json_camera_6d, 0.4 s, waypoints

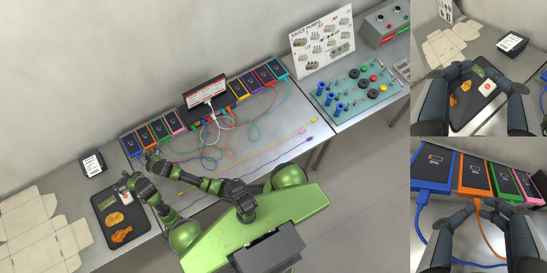R -289 84 1980, -14 -53 83, 78 -57 -24, 8, tips 0 -13 146, 12 18 146, -12 7 142. L -416 232 1722, -80 23 56, 23 -74 64, 20, tips 0 19 145, 12 -18 146, -12 -17 146. Base. Camera 2608, -10 -43 -90
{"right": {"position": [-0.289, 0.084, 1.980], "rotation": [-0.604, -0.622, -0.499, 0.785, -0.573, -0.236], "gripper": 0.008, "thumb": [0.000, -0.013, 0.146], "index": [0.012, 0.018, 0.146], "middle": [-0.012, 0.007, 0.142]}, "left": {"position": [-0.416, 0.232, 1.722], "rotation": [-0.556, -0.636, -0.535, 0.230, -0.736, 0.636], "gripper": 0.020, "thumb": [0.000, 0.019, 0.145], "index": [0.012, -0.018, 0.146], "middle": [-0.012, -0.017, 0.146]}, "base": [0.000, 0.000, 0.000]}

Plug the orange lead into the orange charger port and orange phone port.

{"right": {"position": [-0.291, 0.077, 1.984], "rotation": [-0.602, -0.621, -0.502, 0.786, -0.571, -0.237], "gripper": 0.000, "thumb": [0.000, 0.000, 0.141], "index": [0.012, 0.017, 0.146], "middle": [-0.012, -0.019, 0.125]}, "left": {"position": [-0.417, 0.232, 1.723], "rotation": [-0.556, -0.637, -0.534, 0.230, -0.736, 0.637], "gripper": 0.020, "thumb": [0.000, 0.019, 0.145], "index": [0.012, -0.019, 0.146], "middle": [-0.012, -0.017, 0.146]}, "base": [0.000, 0.000, 0.000]}
